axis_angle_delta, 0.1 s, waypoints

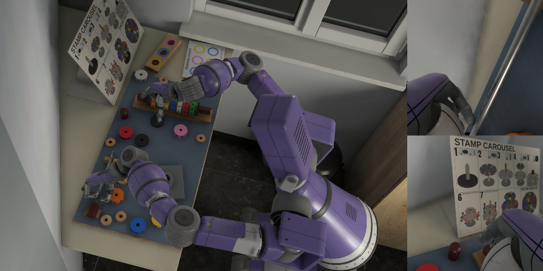R 620 -199 164, 24 24 -94, 70 -71 0, 72, tips 15 -12 123, 15 106 124, 6 44 74, -10 40 66. L 717 136 27, 0 62 -79, -100 -1 -1, 8, tips 18 -30 106, 18 -63 108, 6 -44 74, -10 -40 66. Base. Camera 390 740 1539, 2 -54 -84, -97 -21 12

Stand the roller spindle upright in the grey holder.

right gripper: 7.1; thumb: 0.0 0.0 0.0; index: 0.0 0.0 0.0; middle: 0.0 0.0 0.0; ring: 0.0 0.0 0.0
left position: 0.0 0.0 -0.1; rotation: -0.82 -0.33 -0.47 0.3; gripper: 0.1; thumb: 0.0 -0.5 0.0; index: 0.0 0.5 0.0; middle: 0.0 0.0 -0.1; ring: 0.0 0.0 0.0
base: 0.0 0.0 0.0
